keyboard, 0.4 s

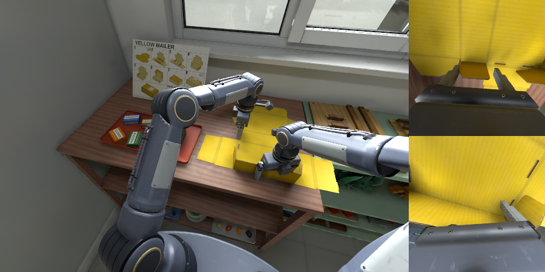R 257 582 327, 3 100 0, 99 -2 13, 110. L 160 548 534, 0 100 1, -27 1 -96, 80. Base. Head 18 48. Camera 595, 0 74 67, 100 0 0

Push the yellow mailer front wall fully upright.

R> w1 L> a6 r21 s20 x1
